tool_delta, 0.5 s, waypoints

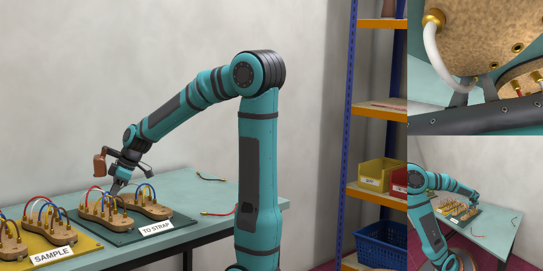R -307 598 1760, -42 90 -7, 16 0 -99, 24. Camera 627, 0 21 98, 100 -1 0

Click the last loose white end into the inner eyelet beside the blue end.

R500500500500500500476
